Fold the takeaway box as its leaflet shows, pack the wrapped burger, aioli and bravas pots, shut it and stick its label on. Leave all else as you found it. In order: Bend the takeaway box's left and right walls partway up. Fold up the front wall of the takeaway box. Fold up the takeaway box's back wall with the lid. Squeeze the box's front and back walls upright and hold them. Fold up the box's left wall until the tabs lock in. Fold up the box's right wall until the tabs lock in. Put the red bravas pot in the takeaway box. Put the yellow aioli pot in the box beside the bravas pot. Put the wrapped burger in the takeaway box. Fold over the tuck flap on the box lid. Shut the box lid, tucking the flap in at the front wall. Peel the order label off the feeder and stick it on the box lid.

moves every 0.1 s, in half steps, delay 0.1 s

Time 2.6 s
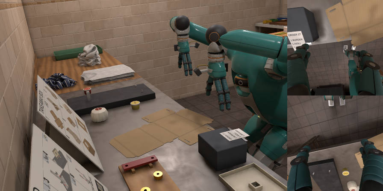C521 R543599586500600500518500402126t500425646i512574647m488574647e547552660 L559599480501600500483500598126t500575645i512426647m488426647e627560456

hold
R500494500e494508497 L500494500
R500480500e486514495 L500480500e496496498
R502464500500500502500e487510491 L502464500500500502500e494486495
R502450500e491498489 L502452500e496474498
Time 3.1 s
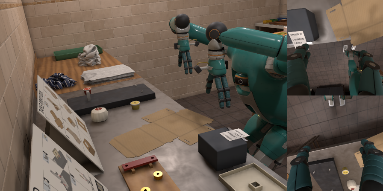C521 R543596586500600499518499402126t500425646i512574647m488574647e546553659 L559596480500600500483500599126t500575645i512426647m488426647e626560456

R502442500e495488487 L502440502e494468501
R500450500e499482490 L500450500e494470501
R500460500500500502500e501480492 L500460500e498470500
R500458500e505474494 L500456500500500502500e500464500
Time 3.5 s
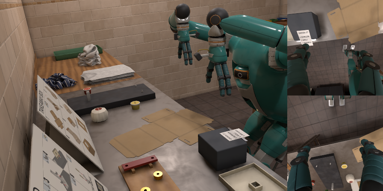C521 R543584586499600499518499402126t500425646i512574647m488574647e545551657 L559585480500600500483500598126t500575645i512426647m488426647e625554456

R502454500e507470493 L500454500e500462502
R500458500e509472493 L500458500e498464504
R498468500e509480493 L500468500500500498500e496472504
R498480500500500498500e511486495 L498480500e496476504
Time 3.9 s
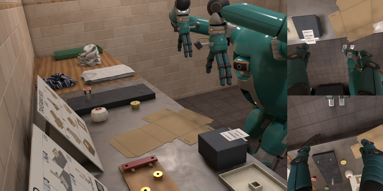C521 R544575586498600499518499402126t500425646i512574647m488574647e546545656 L559575480499600500483500598126t500575645i512426647m488426647e625546456

R496496500500500496500e507502495 L496496500500500496500e494492501
R496506500e501512494 L496506500e492504501
Le494510499
hold
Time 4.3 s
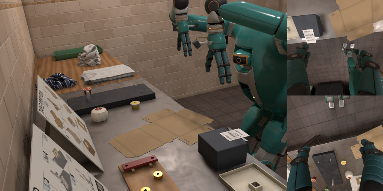C521 R543575586501600499518499402126t500425646i512574647m488574647e548545655 L559575480501600500483500598126t500575645i512426647m488426647e624544457

hold
L502496500
B504503506
R500500500 B514510518
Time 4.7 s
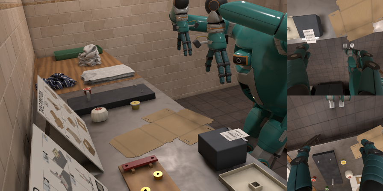C521 R543574585500600499518499402126t500425646i512574647m488574647e548545654 L559574480501600500482500598126t500575645i512426647m488426647e623544457

B526519533
B536526546
B542531554
B543532556
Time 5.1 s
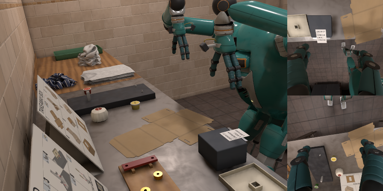C521 R534574563500600499529499404126t500425646i512574647m488574647e534545637 L562575460501600500472500596126t500575645i512426647m488426647e627544446

B539530552
B533525544
B523517530
B510508514
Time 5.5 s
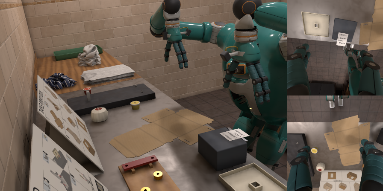C521 R527574530501600500542500409126t500425646i512574647m488574647e515545601 L568575432501600501458500591126t500575645i512426647m488426647e636544428

hold
hold
hold
hold
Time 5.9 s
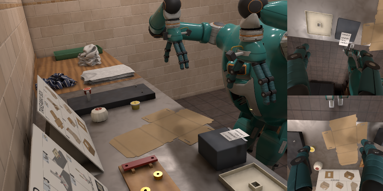C521 R527574529500600499543499410126t500425646i512574647m488574647e513545596 L570574431501600500457500590126t500575645i512426647m488426647e638544425

hold
hold
L502498502
hold
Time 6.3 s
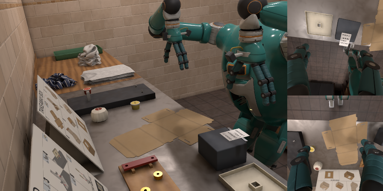C521 R527574528500600499543499410126t500425646i512574647m488574647e513545596 L570574430501600500457500590126t500575645i512426647m488426647e638544425

hold
R489518505494498497500t500502500i500498500m500498500e496504524 L490504519508502505500t500497500i500503500m500503500
R479538512489496493500t500511500i500489500m500489500e491510551 L478506542517504510500t500489500i500511500m500511500
R466562523483492488500t500512500i500488500m500488500e490518577 L467508567529504515500t500488500i500512500m500512500
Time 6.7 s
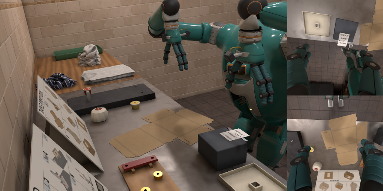C521 R525576529502600497544496410126t500427646i512572647m488572647e512546598 L568575433498600504458496591126t500573646i512428647m488428647e638544425

R457578526477490486500t500510499i500489499m500489499e491538592 L459506588538504520500t500490500i500511500m500511500
R449590529471488485500t500507499i500490499m500490499 L455494612552502523500t500493500i500511500m500511500
R447600533469488483500t500506500i500489500m500489500e499592590 L453484632564498522500t500494500i500511500m500511500
R447594531471488483500t500506500i500488500m500488500e508590579 L453466634570494521500t500495500i500511500m500511500
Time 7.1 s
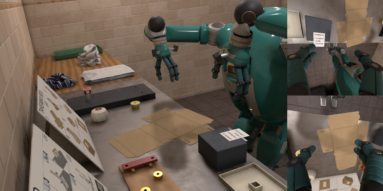C521 R516594534513597480549476416099t500440645i512556646m488556646e510554615 L559575454484592535463462585099t500560646i512444647m488444647e637547424

R451588529473488485500t500506500i500488500m500488500 L457452628573488517500t500494500i500511500m500511500
R464568523479492490500t500508500i500488500m500488500 L463438613573482511500t500493500i500511500m500511500
R474550516487494493500t500508500i500488500m500488500 L464432597574480505500t500492500i500511500m500511500
R485524507492496495500t500509500i500488500m500488500 L462422579576476501500t500491500i500512500m500512500
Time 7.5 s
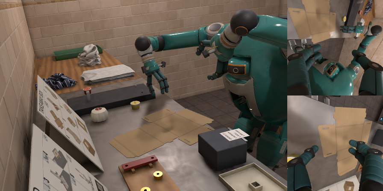C521 R507611539525590465552457426076t500449646i512542647m488542647e513570630 L550564482470561573462422550078t500552646i512457647m488457647e636552424

Rt500509500i500488500m500488500 L460420562577472495500t500491500i500512500m500512500
Rt500509500i500495500m500495500 L458424542574468487500t500491500i500505500m500505500e500524498
Rt500510500i500495500m500495500 L455430524572466481500t500491500i500506500m500506500e504518498
Rt500512500 L457446506562468480500t500489500e504514498
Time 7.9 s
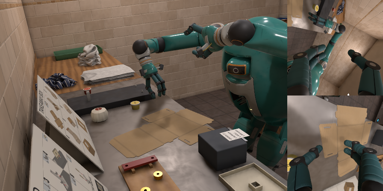C521 R506613540527589463552454428054t500459646i512531647m488531647e513573631 L540546494454519587452412494056t500541646i512468647m488468647e635558423

Rt500503500i500497500m500497500 L464462497550474483500t500496500i500501500m500501500e506510499
Rt500513497i500488497m500488497 L471480491538480484500t500491498i500508498m500508498e500510500
Rt500503500i500498500m500498500 L479486492527486489500t500496500i500501500m500501500e502506500
Rt500513497i500493498m500493498 L488496495515492493500t500492498i500505499m500505499e500504500
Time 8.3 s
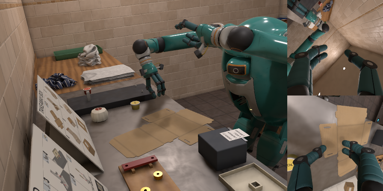C521 R506612540527589463552455428035t500471644i512523645m488523645e513573631 L533538493440497580446428457040t500531645i512474646m488474646e636560423

Rt500499501i500506501m500506501 Lt500499500i500497500m500497500
Li500498500m500498500
R500498500
hold
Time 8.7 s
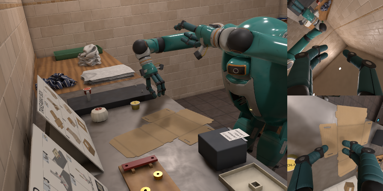C521 R506612539527589463552455428037t500473645i512527646m488527646e513573631 L532538493438495578446430453039t500529645i512473646m488473646e636561423

hold
Rt500499500
L498496500504498498500
L494492497510496497500
L490488495519494494500
L487486491525490490500e502500500
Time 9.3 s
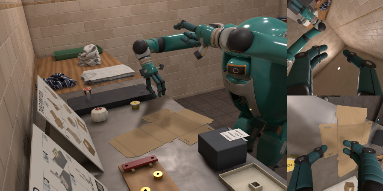C521 R506612540527589463552455428040t500471645i512528646m488528646e513573631 L531537492437493577446432450040t500529645i512473646m488473646e636561423

L481484486532486485500e504492500
L476488480538484482500e504494500
L470496473543480476500e502500500
L465510464545476470500e502500500
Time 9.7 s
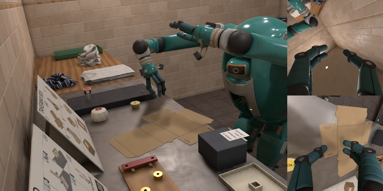C521 R506612540527589463552455428040t500471645i512528646m488528646e513573631 L527534489429483568446452431040t500529645i512473646m488473646e636561423

L462528458548472462500
L464548454546470456500
L470572455545470448500e504502500
L478592458544470442500
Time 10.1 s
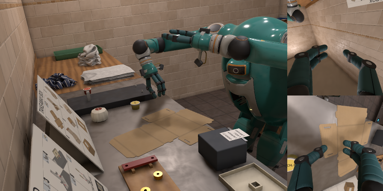C521 R506612540527589463552455428040t500471645i512528646m488528646e513573631 L519539480413485546454493411040t500529645i512473646m488473646e637561423

L489614465540470438500e506502499
L506626475535470433500e502502500
L525636486529474430500e502502500
L545636496525480430500e504498500
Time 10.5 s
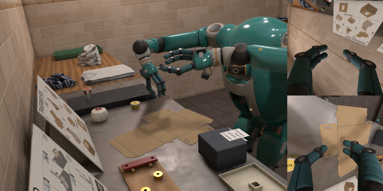C521 R506613540527589463552455427040t500471645i512528646m488528646e513573631 L516563472405516525482536409040t500529645i512473646m488473646e638562423

L560634504521484430500e504498500
L573620511517488431500e502498500
L581604518514492435500e498498502
L582592520512494441500e500502500
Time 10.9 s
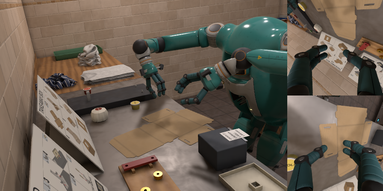C521 R506612539526589463552455428040t500471645i512528646m488528646e513573631 L529592472421558520517551416040t500529645i512473646m488473646e639562423

L576566519509496451500
L569554519506498458500
L555538515505500466500
L537524510504502478500
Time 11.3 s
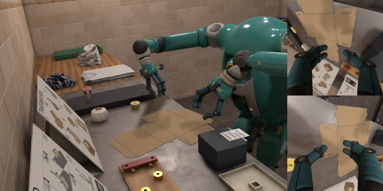C521 R506612540527589463552455427040t500471645i512528646m488528646e513573631 L546609477447582522538547420040t500529645i512473646m488473646e640562423

L520512504501502488500
hold
hold
R500516500 L498516504
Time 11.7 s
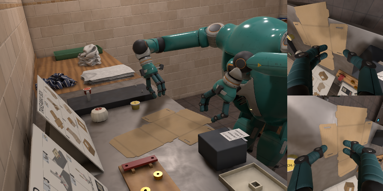C521 R506612540527589463552455427040t500471645i512528646m488528646e513573631 L552612478456586524543544421040t500529645i512473646m488473646e640562423

R500536500500502500500 L497536508
R502554502 L497554510
R502556502 L495558510500502500500
R500548502 L497550508
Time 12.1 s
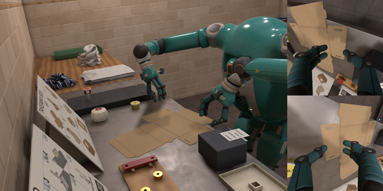C521 R506619540526589463551455427040t500471645i512528646m488528646e514576632 L551619479456586524543544421040t500529645i512473646m488473646e638566423

R500536500500502500500 L497538506
R500528500 L500528504
R502524498 L500522502
L500514500
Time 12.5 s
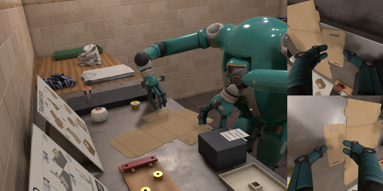C521 R506628540526589463551455427040t500471645i512528646m488528646e515580632 L551628481457587525542544420040t500529645i512473646m488473646e637571423

R500504500 L500506500
hold
Lt500502501
L498504502
R505502492 L491502507
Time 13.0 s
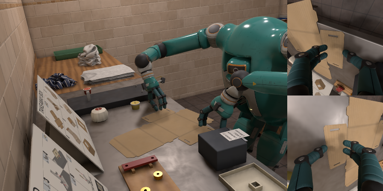C521 R506629540526589463551455427040t500471645i512528646m488528646e515581632 L551629481456587524542544420038t500527645i512473646m488473646e637572423

R510502485 L487502515t500503501
R512502481 L484502517t500503501
R512502483t500499501e497496492 L486502517t500503501
R509502487 L489502511t500500501
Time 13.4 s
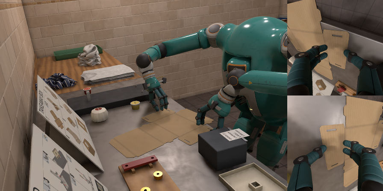C521 R508629538525590463551456426043t500468645i512528646m488528646e514581631 L549629483457587524542543420043t500532645i512473646m488473646e634573424

R507502491t500504500 L491502507
R505500490498498500500t500506500 L493500505504502500500t500495501
R505496490t500508499 L493496507502500498500t500494500
R505488490500500500500t500509499 L491490507502500498500t500492500
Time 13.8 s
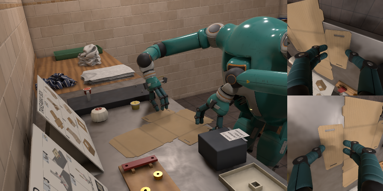C521 R508628537524590464551457426046t500465646i512528646m488528646e514580630 L548628484458588524543542420046t500535647i512473646m488473646e632574424

R507482491502500500500t500511499 L491484507500500498500t500490499
R509478489502500502500t500512498 L493478509500500496500t500488498
R509480489502500502500t500513498 L493478511500500496500t500486498
R509480487502498502500t500515497 L491478513500500496500t500485497
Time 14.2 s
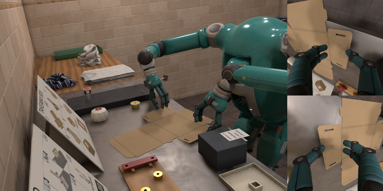C521 R508625536522592467552460424046t500465646i512528646m488528646e513578628 L547625484461590522546539420047t500537647i512473646m488473646e629573424

R511480485502498500500t500516497 L489478515501500494500t500484497
R514478481502500502500t500516497 L486476519501500494500t500483496
R516478479502500502500t500517497 L484476521501500494500t500482496
R518482484502502500500 L482480522501502494500t500482496
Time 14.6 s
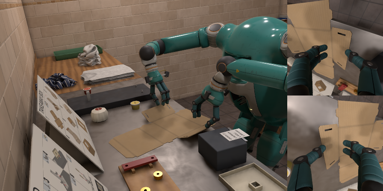C521 R510620535519594471553465423044t500467646i512528646m488528646e512575625 L546620485466592519548534419045t500534646i512473646m488473646e623571425

R521488488502506500500t500516497 L480486524502506496500t500482496
R524492496502510500500t500514497 L477492528502512496500
R528494503500514498500 L473494530502516496500t500484497
R529498507502518498500t500508498 L471498533502518496500t500487498
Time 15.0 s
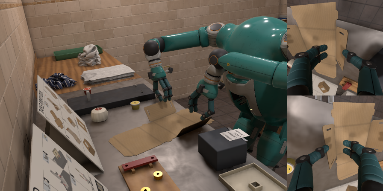C521 R513616534515595473550469419033t500478644i512528646m488528646e511572623 L543615488472594519546530416036t500525644i512473646m488473646e615569428

R523496508502518500500t500500501 L471498533500518496500t500494500
R516486504502514502500t500491502 L475484532498514496500t500509502
R512490501502508500500t500489502 L479484534497510492500t500513503
R508496497502504500500t500491501 L480490536495504491500t500511502
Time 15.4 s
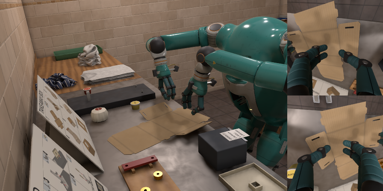C521 R517615535512596473540471413033t500478644i512528646m488528646e511571625 L537614496478595521537528411031t500520644i512473646m488473646e605570432

R505496494502502500500 L483494532495500491500t500506501
R503498494502502500500 L490498519497500494500
R502500498 L498500504498500498500
R497508512 L508504485498500504500
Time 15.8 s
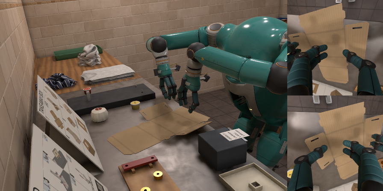C521 R518614534511596474538472412040t500471645i512528646m488528646e511570623 L534613501484597519537523410039t500529645i512473646m488473646e595569438

R490514525 L515506467497500506500
R487518531 L520512460497500508500
R487516529 L520514462497500508500
R490504523 L513502471
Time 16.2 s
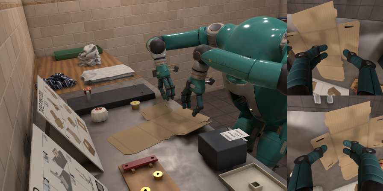C521 R516617539511596474538472412040t500471645i512528646m488528646e512571628 L537615494479596517536523410039t500529645i512473646m488473646e601569434

R492488517 L508484483
R495472514 L503468494500500498500
R497466512 L500462500
R497476506 L500474502500500498500
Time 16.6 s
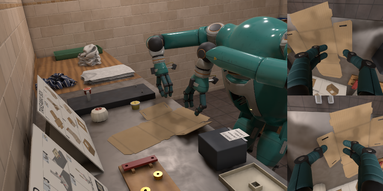C521 R515613543511596474538472412040t500471645i512528646m488528646e513569632 L539610491479596516536523410039t500529645i512473646m488473646e605567432

L500490500
hold
R500500500
R502500502 L496502504500498500500t500505500i500495500m500495500
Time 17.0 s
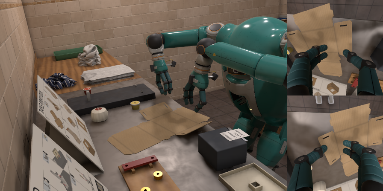C521 R514611543511596474539472412040t500471645i512528646m488528646e513568632 L539608491479596516536523410039t500529645i512473646m488473646e604566432

R508500503498500500500 L483504514494494501500t500513500i500487500m500487500e477492512
R514502503494500497500 L467508527488490501500t500520500i500479500m500479500
R518502504492500497500e506498521 L448512543482484502500t500525500i500475500m500475500
R522500504490500495500 L432518556478480504500t500523500i500474500m500474500
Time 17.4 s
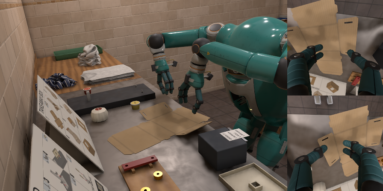C521 R516611544512595472538469413040t500471645i512528646m488528646e513568634 L534609495478597510541518411071t500545646i512457647m488457647e599565435

R527500507488500495500 L426522559478478504500t500518500i500481500m500481500
R533502507487500493500 L430530556478478504500
R539502508483500492500 L450542539483484504500
R541500508481500492500 L472556523490492503500
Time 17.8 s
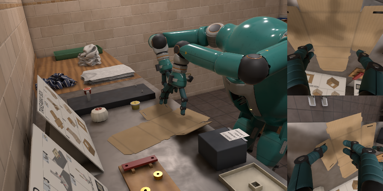C521 R523611545516592463537460416040t500471645i512528646m488528646e515568639 L519615507476597490554505416115t500566646i512434647m488434647e580565452

R545502508481500492500 L489568509
R547502509481500492500 L498566502
R544506506481500492500 L500552498500500502500
R540510506485500492500 L500536500
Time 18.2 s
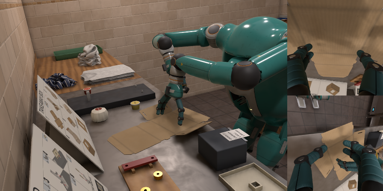C521 R533611547521584450534446423040t500471645i512528646m488528646e520570649 L516628508476596487556503417116t500567646i512434647m488434647e576571457

R534516505487500493500 L500528500
R528520505488500495500 L500522500
R522524504492500497500 L504518500500506498500
R516528502494500497500 L506518501500512498500
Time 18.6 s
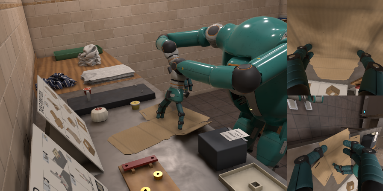C521 R540615548524578443531438428040t500471645i512528646m488528646e524573655 L516632508475596487556503417117t500568645i512434647m488434647e576574457

R512532499 L508518501500514498500i500501500
R508534499498500498500 L508518501500514498500
R506534499 L508518499500516498500i500503501
R504532498 L508518499500518500500i500504502
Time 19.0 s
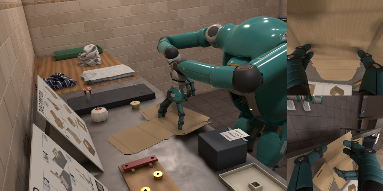C521 R543622548526577441530436430040t500471645i512528646m488528646e526577657 L517632509474596489549503413120t500569645i512431645m488434647e577574457

R502530498 L508518499502518500500t500497501i500506502
R502526498 L508520499502516498500i500507502
R502520498 L506524497500512498500i500508502
R500516498 L504528496t500495502
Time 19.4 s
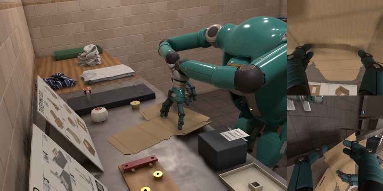C521 R544628548525577441530436430040t500471645i512528646m488528646e526581657 L518632510473596491540503409121t500570645i512430646m488434647e578574455

R500510500 Li500509503
Lt500494502i500510503
Lt500493502i500510503
Lt500494502i500508502m500502500
Lt500490503i500510503m500505501
Lt500486503i500513503m500508501
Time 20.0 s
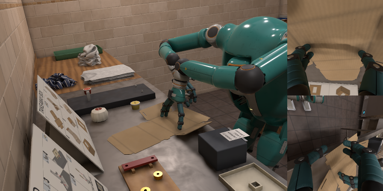C521 R544629548525577441530436430040t500471645i512528646m488528646e527582657 L518632510473596491540503408121t500570645i512430645m488434647e578574455

R496500498 Lt500487503i500512503
R494500497 Lt500488503m500503501
Lt500490502i500510503m500499500
Lt500492502i500509503m500497500
